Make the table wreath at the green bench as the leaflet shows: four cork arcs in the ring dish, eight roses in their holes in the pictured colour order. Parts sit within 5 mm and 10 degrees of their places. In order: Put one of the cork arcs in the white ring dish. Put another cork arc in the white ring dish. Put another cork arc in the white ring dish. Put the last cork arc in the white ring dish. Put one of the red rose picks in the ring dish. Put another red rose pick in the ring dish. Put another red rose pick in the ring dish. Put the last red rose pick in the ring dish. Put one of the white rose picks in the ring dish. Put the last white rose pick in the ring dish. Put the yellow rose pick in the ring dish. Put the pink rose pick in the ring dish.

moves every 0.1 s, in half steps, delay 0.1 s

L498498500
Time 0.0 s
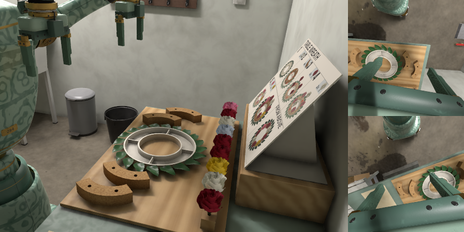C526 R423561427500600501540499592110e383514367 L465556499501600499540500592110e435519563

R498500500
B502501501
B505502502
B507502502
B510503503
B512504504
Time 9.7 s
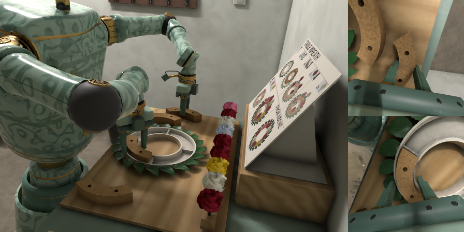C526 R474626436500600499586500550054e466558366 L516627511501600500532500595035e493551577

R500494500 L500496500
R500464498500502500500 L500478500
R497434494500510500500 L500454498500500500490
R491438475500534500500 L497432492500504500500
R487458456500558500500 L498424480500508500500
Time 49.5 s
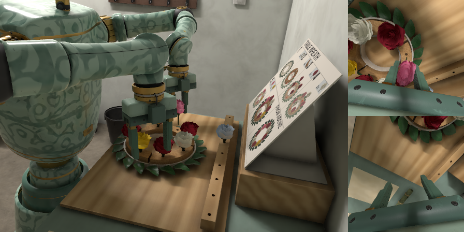C526 R491595387506599490587500550070e436536342 L509607466508599490586499551032e508541543

hold
L498510500
L498520500498500502500
L498528500
L498530500500500500500
L498536500
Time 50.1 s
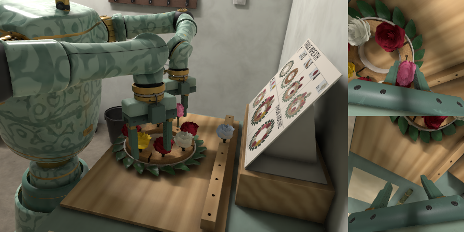C526 R491595387506599490587500550070e436536342 L509610466507599489586500551032e509544543

L500538500
L500532502
L498520502500500500537
L498510500
hold
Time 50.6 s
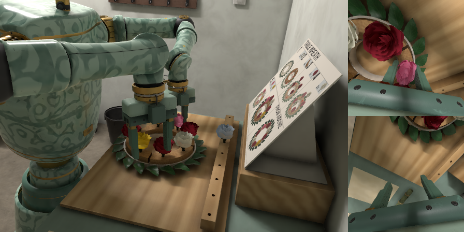C526 R491595387506599490587500550070e436536342 L509620466507599489586500550054e510549542

hold
L500494502
L500466502
L498436500
L498416500
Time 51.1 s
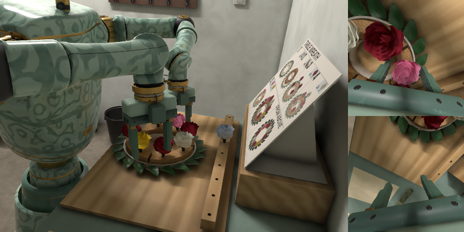C526 R491595387506599490587500550070e436536342 L509617466507599489586500550069e509547543

L501410506
L511424531
L521446559500500500500
L529472580
L532490590
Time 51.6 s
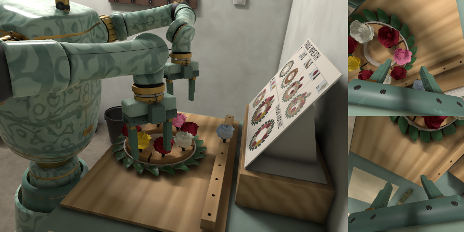C526 R491595386506599490587500550070e436536342 L510598471507599489586499550069e505536551

L534498592
L532498588
L527500580
L523500565
L514500538
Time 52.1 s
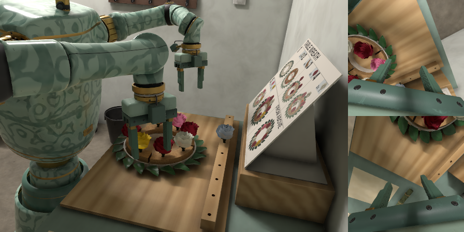C526 R491595387506599490587500550070e436536342 L520595496507599489586500550069e495540572

hold
hold
hold
hold
hold
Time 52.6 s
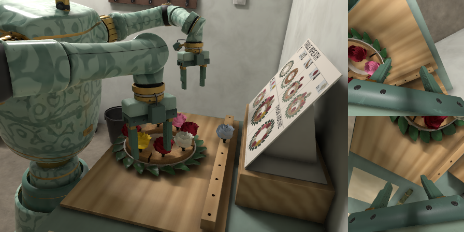C526 R491595387506599490587500550070e436536342 L522595501507599489586499550069e493541575

hold
hold
hold
hold
hold
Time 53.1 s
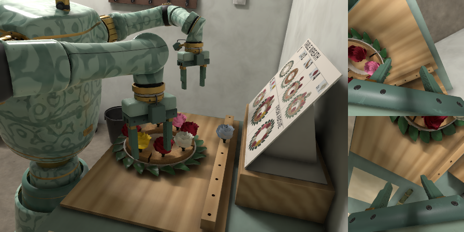C526 R491595387506599490587500550070e436536342 L522595501507599489586499550069e493541575

hold
hold
hold
hold
hold
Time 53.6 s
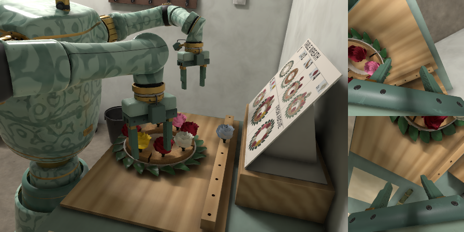C526 R491595387506599490587500550070e436536342 L522595501507599489586499550069e493541575

done
